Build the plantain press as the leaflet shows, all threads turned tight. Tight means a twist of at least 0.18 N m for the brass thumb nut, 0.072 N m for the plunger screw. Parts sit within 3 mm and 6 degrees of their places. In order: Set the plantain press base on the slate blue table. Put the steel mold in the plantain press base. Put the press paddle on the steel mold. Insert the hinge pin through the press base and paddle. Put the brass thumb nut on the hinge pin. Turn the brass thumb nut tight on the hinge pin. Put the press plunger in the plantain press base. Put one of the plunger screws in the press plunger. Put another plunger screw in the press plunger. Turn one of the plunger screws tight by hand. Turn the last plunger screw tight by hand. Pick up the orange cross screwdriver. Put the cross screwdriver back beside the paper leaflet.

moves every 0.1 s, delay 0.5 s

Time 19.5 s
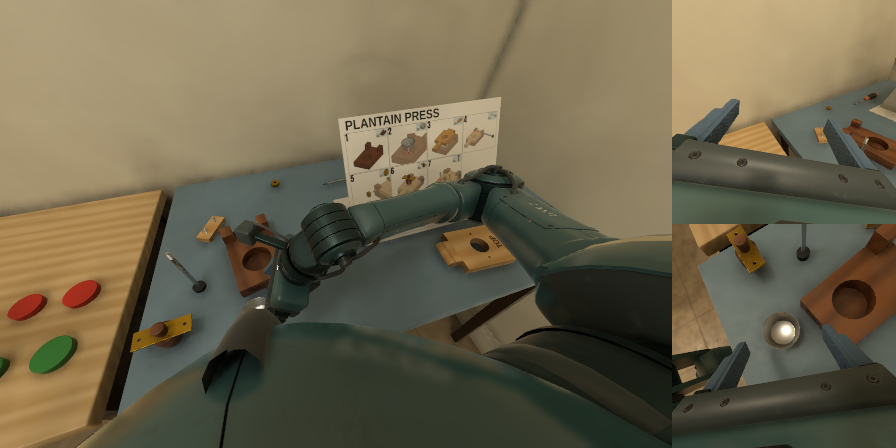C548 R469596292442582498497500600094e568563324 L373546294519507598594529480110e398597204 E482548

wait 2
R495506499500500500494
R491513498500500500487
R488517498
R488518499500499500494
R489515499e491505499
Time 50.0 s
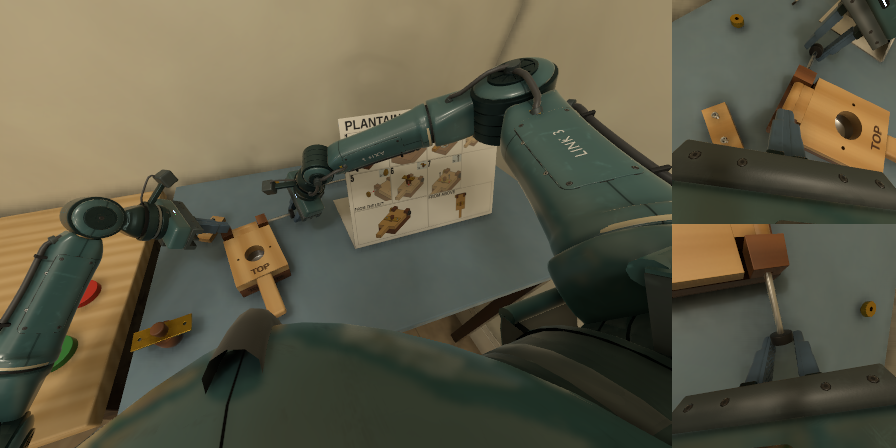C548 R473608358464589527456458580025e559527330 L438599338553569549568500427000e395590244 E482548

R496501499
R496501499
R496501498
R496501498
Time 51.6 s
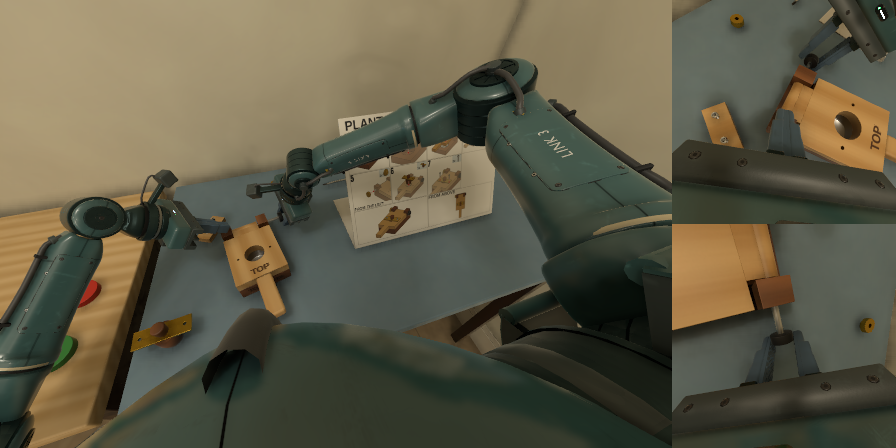C548 R466608355464589527456458580025e554527330 L438599338553569549568500427000e395590244 E482548

R500501501 L499501501500500500500
hold
hold
hold
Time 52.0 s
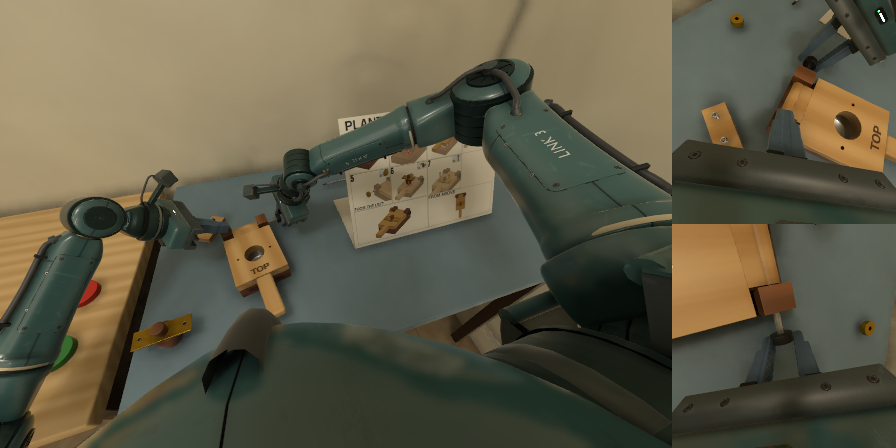C548 R465608354464589527457458580025e552527330 L438599338553569549568500427000e395590244 E482548

hold
L500501500
hold
hold
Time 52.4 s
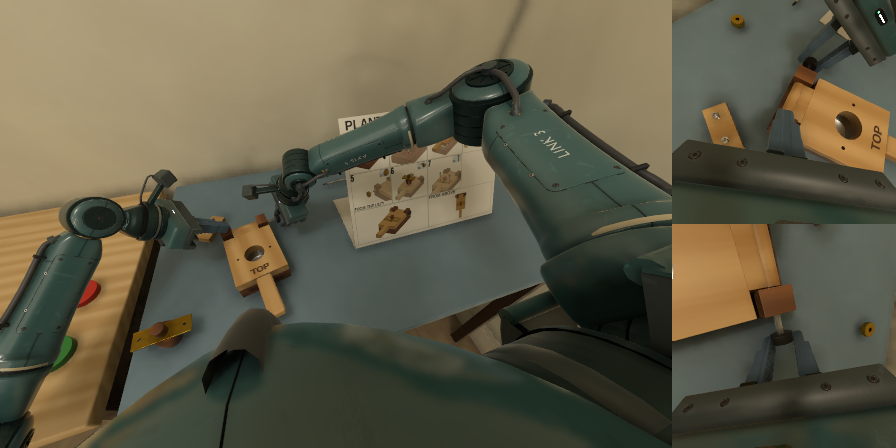C548 R465608353464589527456458580025e553527330 L438599338553569549568500427000e395590243 E482548

hold
hold
hold
L501503501
L501505501
L501506501
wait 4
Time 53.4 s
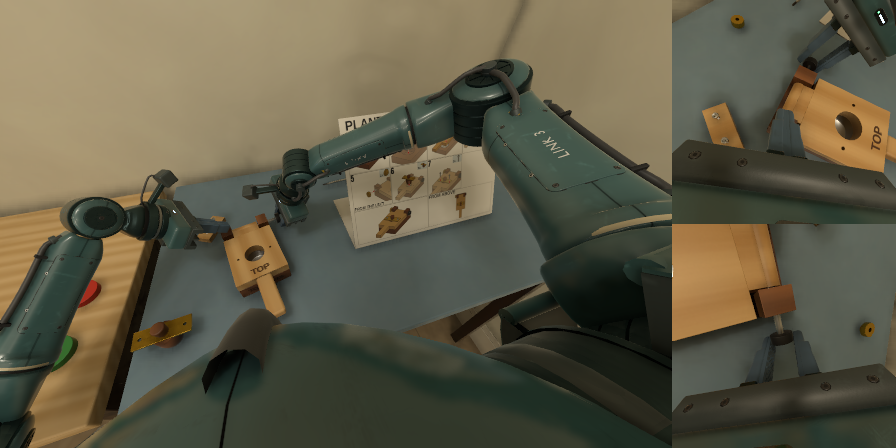C548 R465608354464589527456458580025e552527330 L438599338553569549568500427000e395590244 E482548

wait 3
R500499500
R501497500
R501495500
R499496499
R500500500500500500500 L500500500500500500500
hold
hold
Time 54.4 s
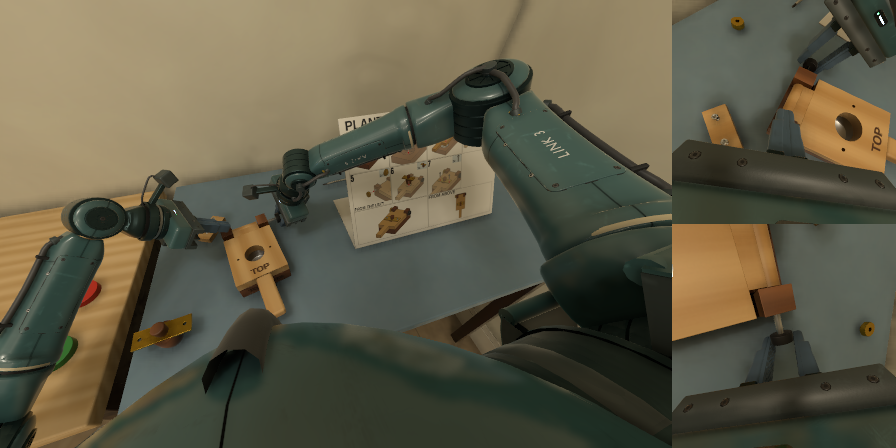C548 R465608354464589527456458580025e552527330 L438599338553568550568500427000e395591244 E482548

R500500500
hold
hold
hold
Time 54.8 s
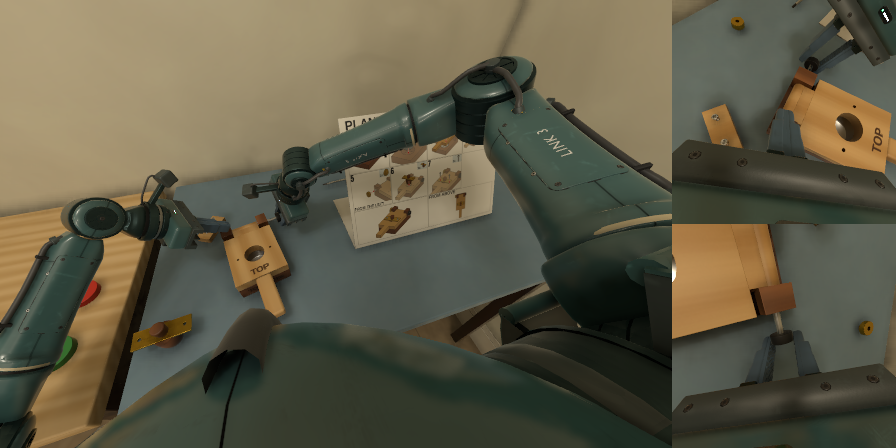C548 R465607353464589527456458580025e553527329 L439599338554568550568500427000e395591243 E482548

hold
hold
hold
hold
hold
L500503501
L501505501
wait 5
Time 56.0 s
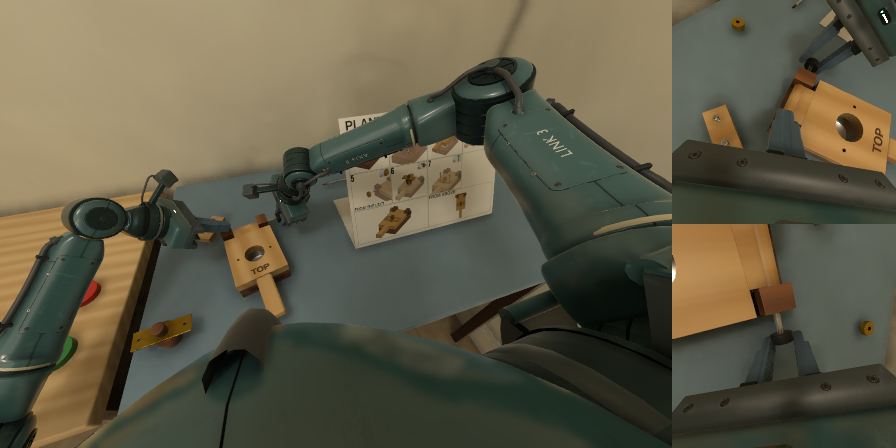C548 R465607353464589527456458580025e553527330 L439599339554568550568501427000e395591243 E482548

hold
hold
L500507500
L500508501
L500509500
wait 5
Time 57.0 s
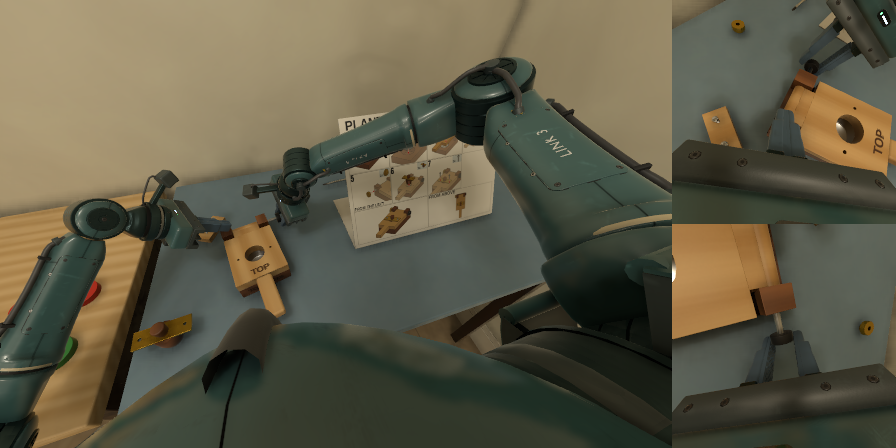C548 R465607353464589527456458580025e553527330 L439599339554567551568501427000e396591244 E482548

hold
R500499501
R500498501
R500497501
R500495502500500501500
R500501500500500500500 L500500500500500500500
hold
R500502500
hold
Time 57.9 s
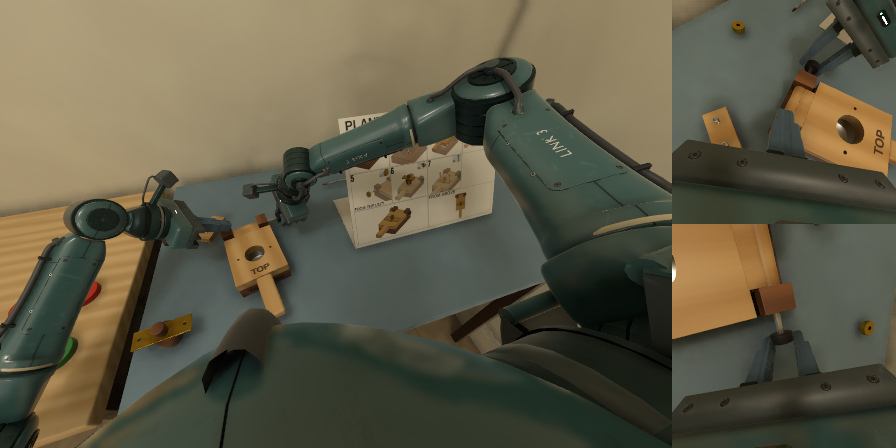C548 R465607353464589527456458580025e553527330 L439599339554567551568501427000e396591243 E482548

hold
hold
hold
hold
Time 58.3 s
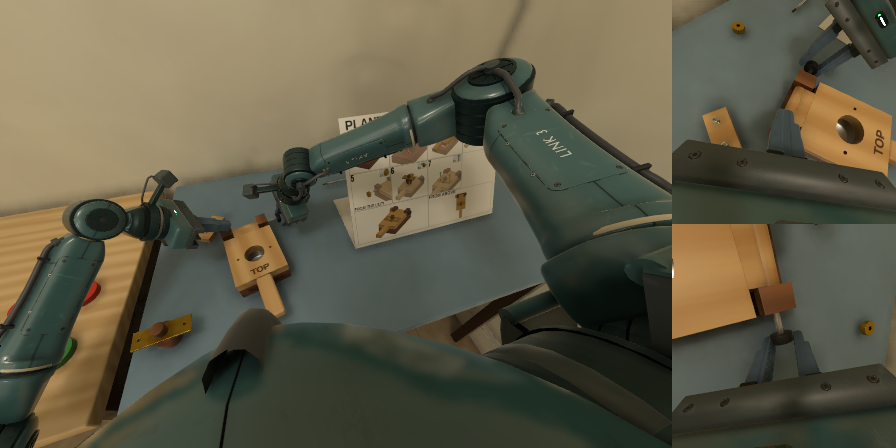C548 R466607353464589527456458580025e553527329 L439599339554566551568501427000e396591243 E482548

hold
hold
hold
L500503501
L501505501
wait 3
L500505500
hold
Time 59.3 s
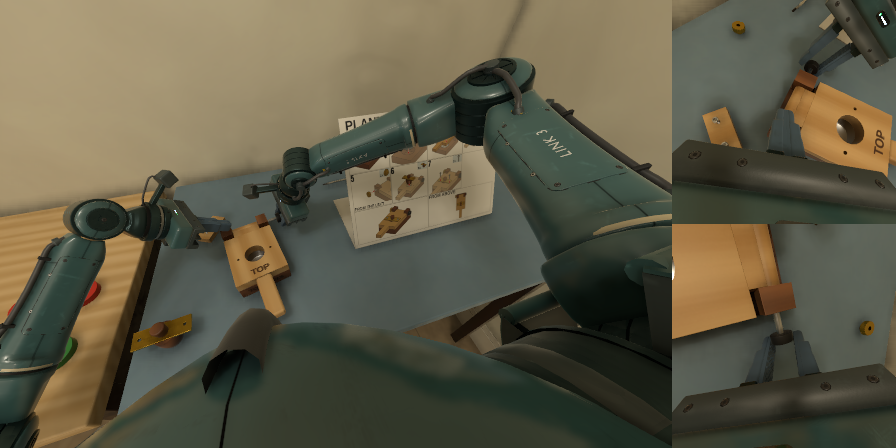C548 R466607353464589527456458580025e553527329 L439599339554567552568501427000e396591243 E482548

hold
hold
R500499500
R500498500
R501497500
R501496500500500501500
R500500500500500500500 L500500500500500500500
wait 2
R500500500
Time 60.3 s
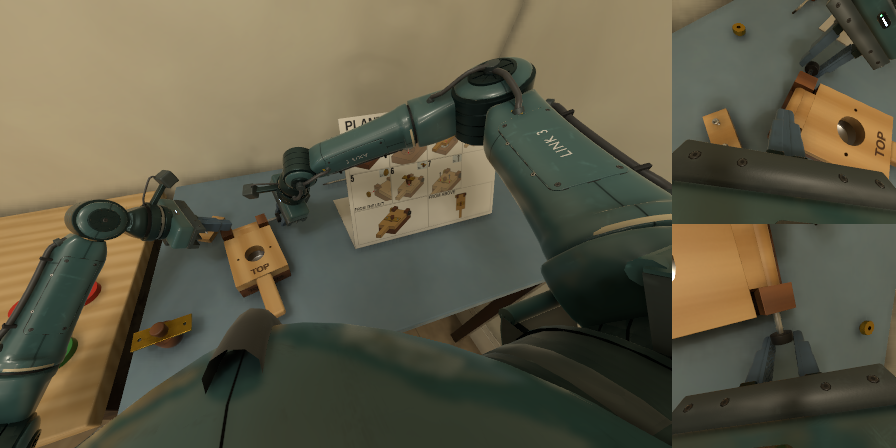C548 R466607353464589527456458580025e553527330 L439599340554566552568501427000e396591243 E482548

hold
hold
hold
hold
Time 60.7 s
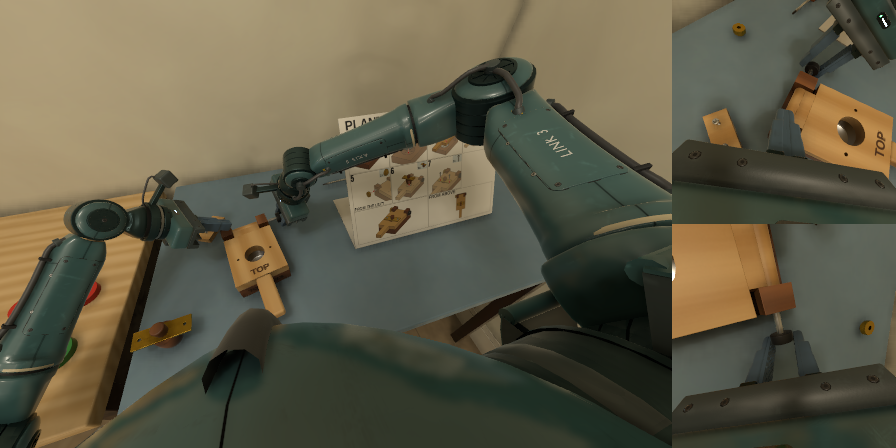C548 R466607353464589527456458580025e553527329 L439599339554566552568501427000e396591243 E482548

hold
hold
hold
L501503501
L501505501
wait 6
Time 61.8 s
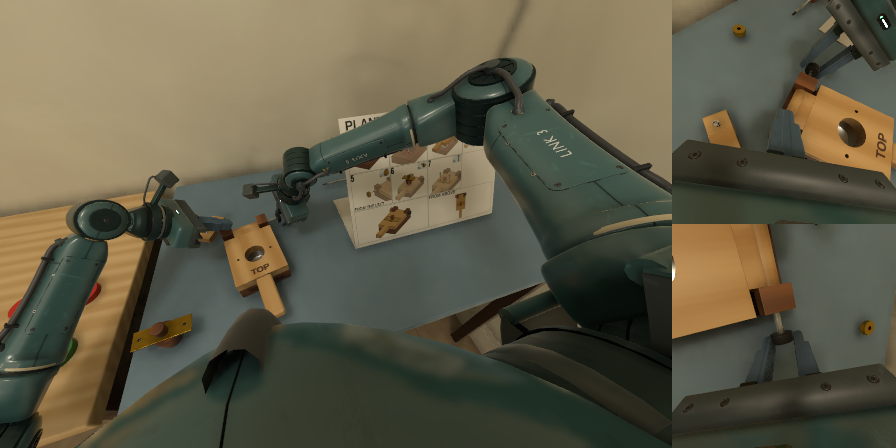C548 R466607353464589527456458580025e553527330 L439599340554565553568502427000e396592243 E482548

hold
L501507500
L501508500
hold
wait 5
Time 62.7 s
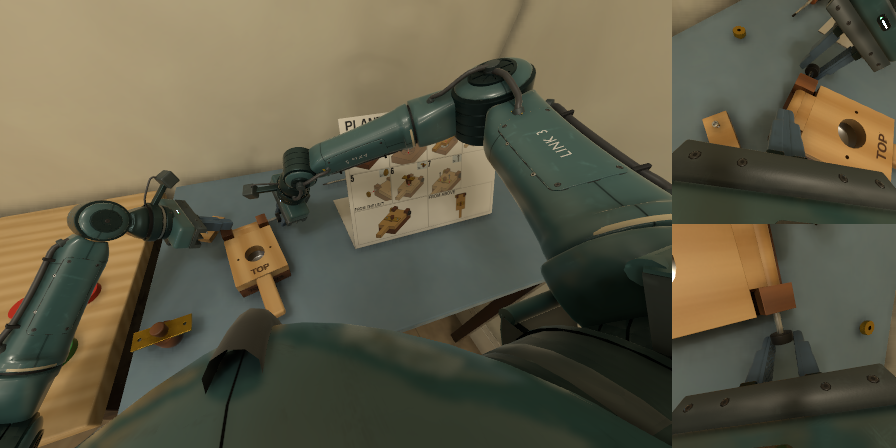C548 R466607353464589527456458580025e553527330 L439599340555565553568502427000e396592243 E482548

hold
R500499500
R500498501
R500496501500500501500
R500495501
R500501500500500500500 L500500500500500500500
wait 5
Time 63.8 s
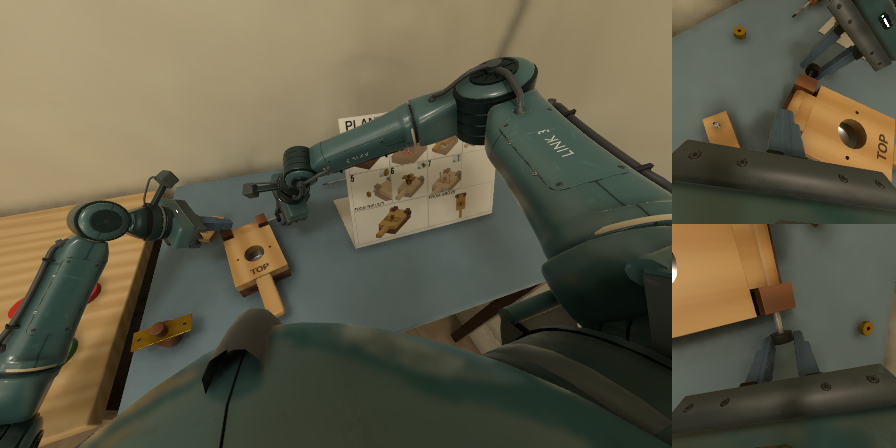C548 R465607353464589527456458580025e553527330 L439599340555564553568502427000e396592243 E482548

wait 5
L500503501
L501505501
hold
hold
hold
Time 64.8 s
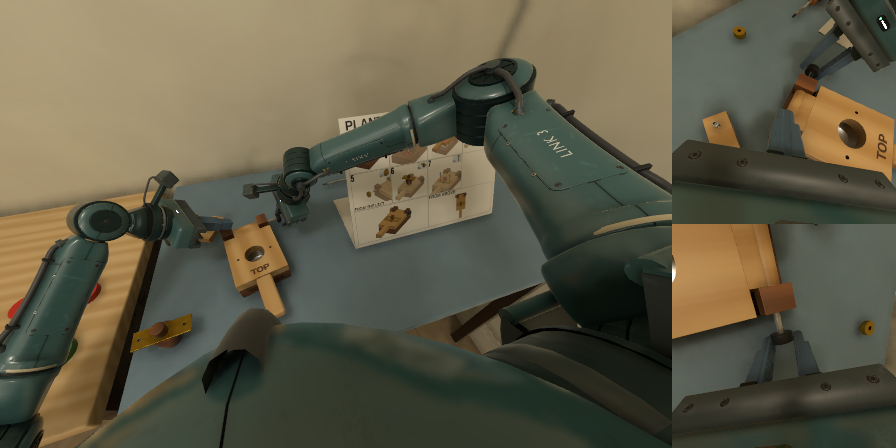C548 R466607353464589527456458580025e553527329 L440599340555564553568502427000e397592243 E482548

hold
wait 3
L501507500
L501508501
L501509500
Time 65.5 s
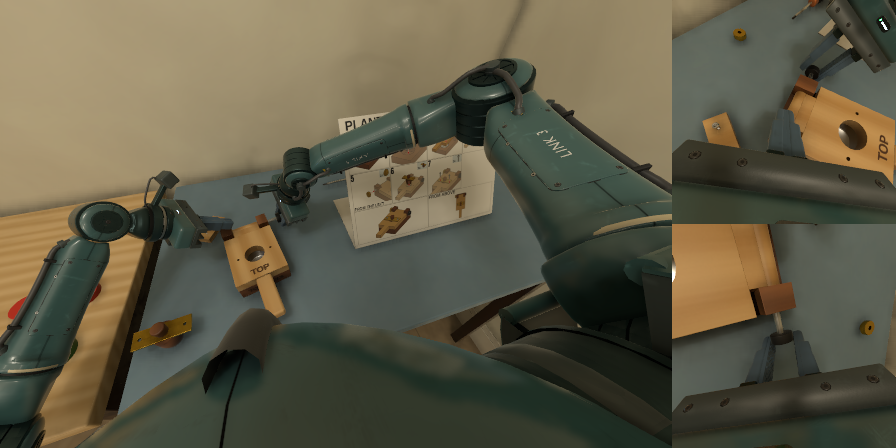C548 R466607353464589527456458580025e553527330 L440599341555564554568503427000e397592243 E482548

hold
hold
hold
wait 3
R500499501
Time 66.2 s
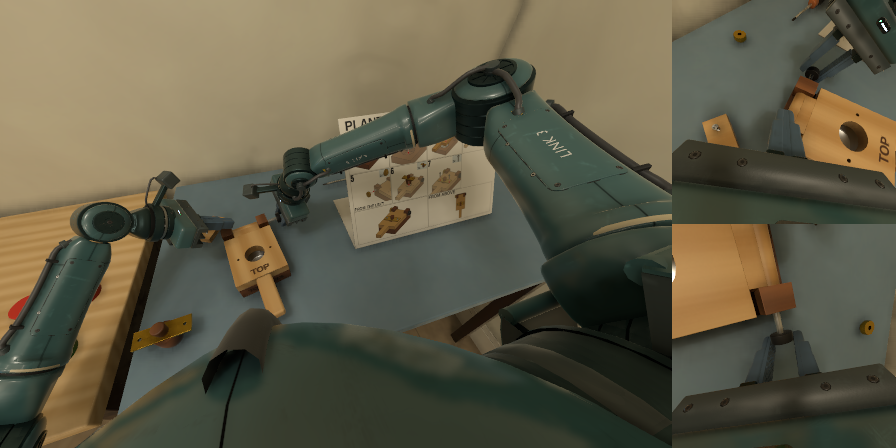C548 R466607353464589527457458580025e553527330 L440599341555563555568503427000e397592243 E482548

R501497501500500500500
R500496501
R500500500 L500500500500500500500
hold
hold
R500500501 L500501500
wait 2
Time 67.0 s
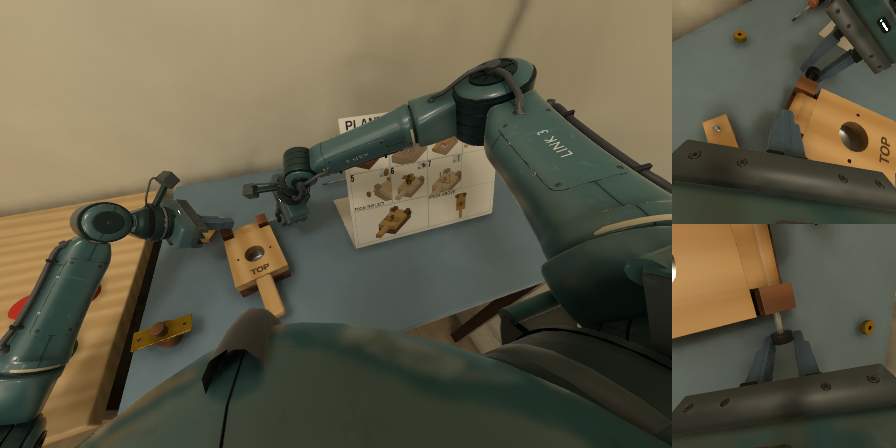C548 R466607353464589527456459580025e553527330 L440599341555563555568503427000e397592243 E482548

hold
hold
hold
R500500500
hold
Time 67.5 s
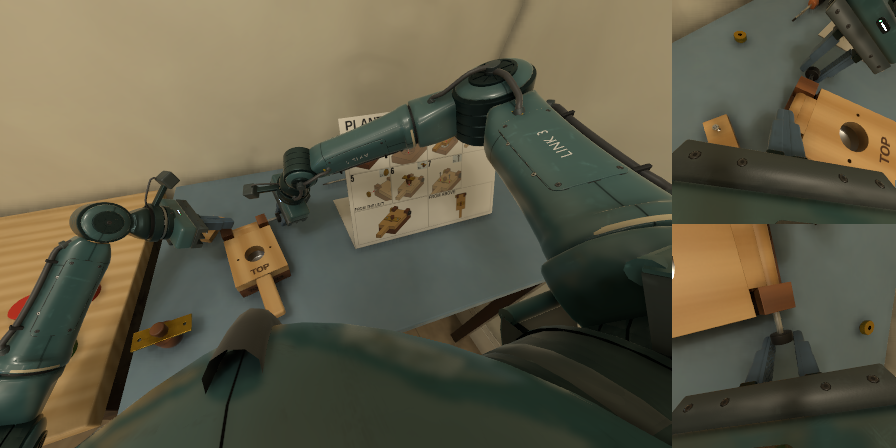C548 R466607353464589527456458580025e553527329 L440599341555563555568503427000e397593243 E482548

hold
L501503501
L501505501
hold
L499504500
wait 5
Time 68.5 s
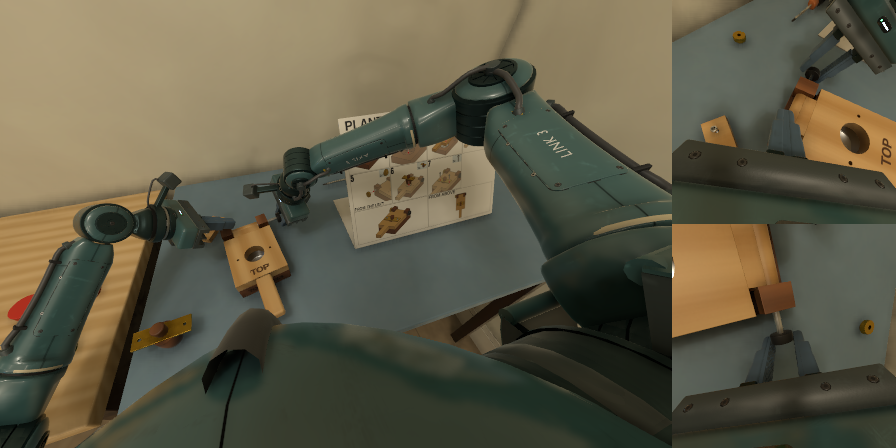C548 R466607353464589527456458580025e553527330 L441599341556562555568503427000e398593243 E482548

L499505500
L499506500
L499506500
hold
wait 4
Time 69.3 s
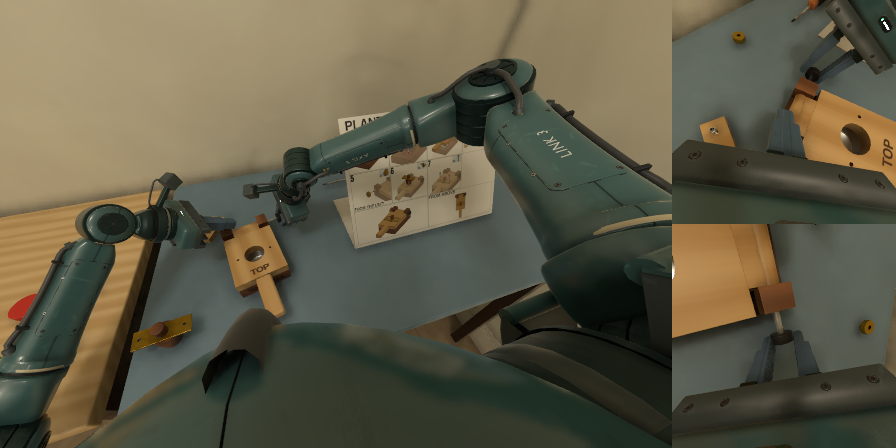C548 R466607353464589527457458580025e553527330 L441600342556562555568503427000e398593243 E482548

hold
L499507500
L499508500
hold
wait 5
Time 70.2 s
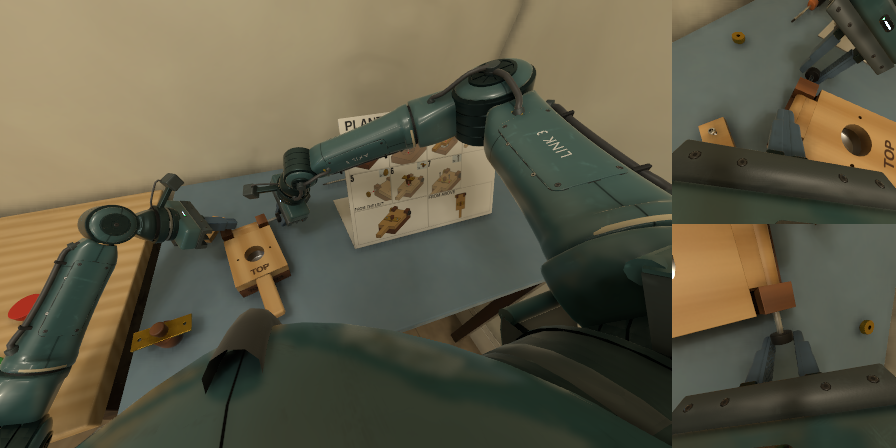C548 R466607353464589527457458580025e553527330 L441600342556562555568504427000e398593243 E482548

hold
R499500500500500500510 L499501500
R499500500500500500508 L499495499
R499497499 L496492495497500501500
R499495497 L493491491495500502500
R499496498500500501500 L492495488493500504500
L492498489493500504500
L495500493
L498499498
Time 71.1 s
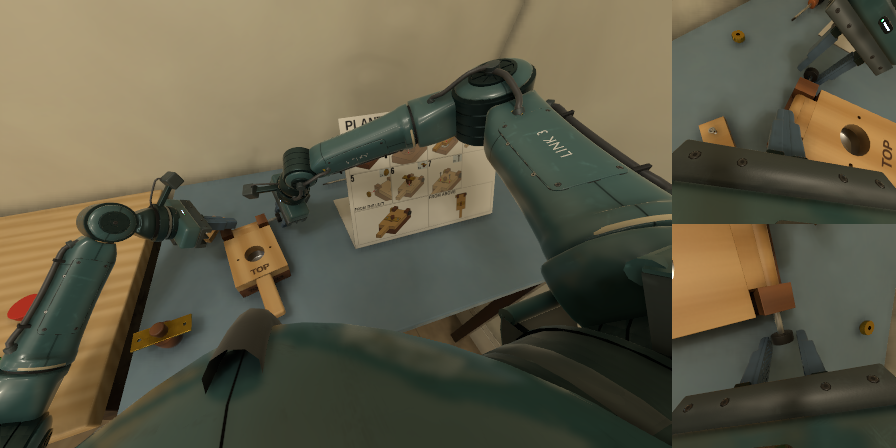C548 R466607353464589527457458580033e553527329 L441599341555563554568503427000e398593243 E482548

hold
hold
hold
hold
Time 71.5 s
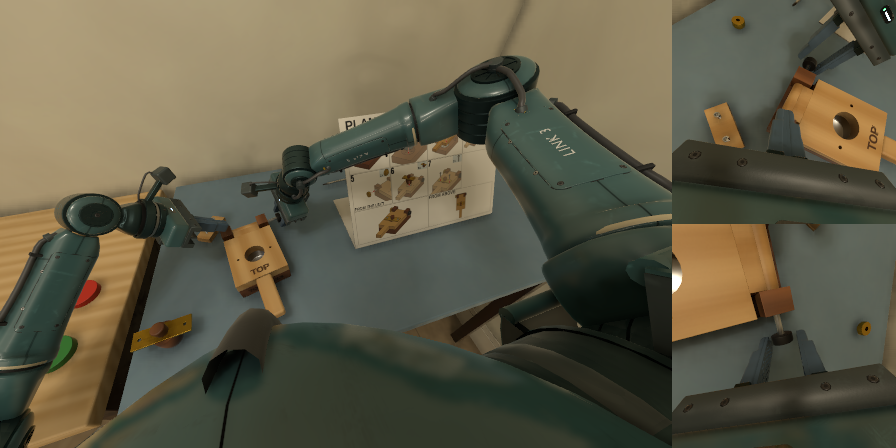C548 R465606353463589527457458580033e553527329 L438597337552570548568500427000e395590244 E482548

hold
R500500499
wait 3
R501500501500500500497 L501503500
R501500501500500500488 L501505500499501500500
L501507501
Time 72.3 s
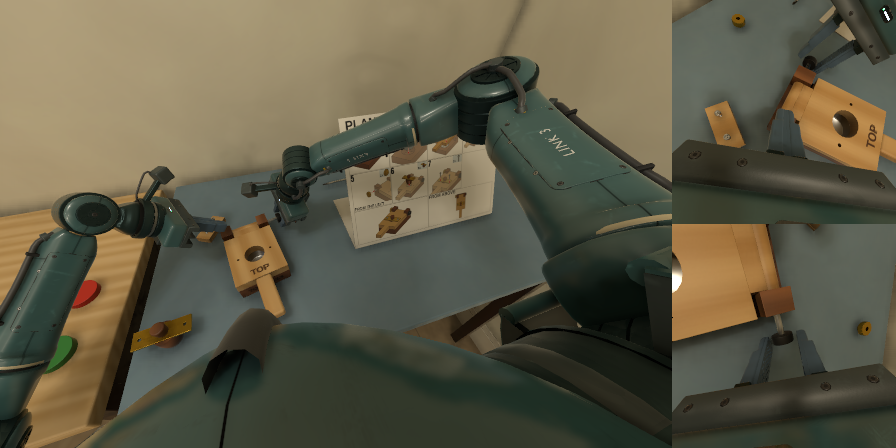C548 R465606353463589527457458580033e553527329 L438597337552570548568500427000e394590244 E482548

L501506501
L502507501
L502508501
hold
hold
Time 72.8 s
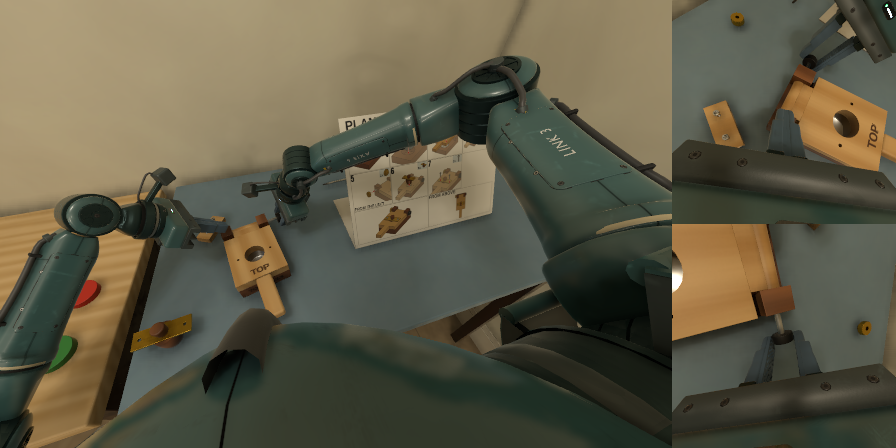C548 R465606353463589527457458580025e554527329 L438598337552570548568499427000e395590244 E482548

hold
hold
hold
L502509501
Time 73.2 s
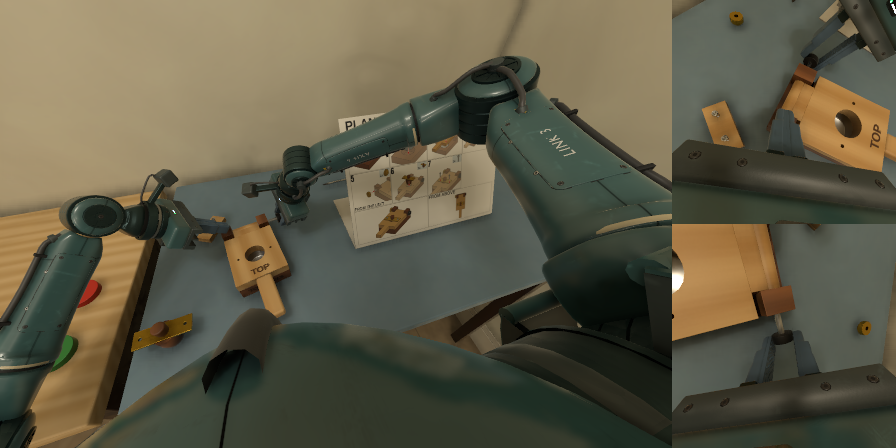C548 R465606353463589527457458580025e554527330 L438599338553570548568500426000e395590244 E482548

hold
hold
hold
hold
R500501502
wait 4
R498500501
R497500500
R497500500
R497501500
R496501499
R494500498
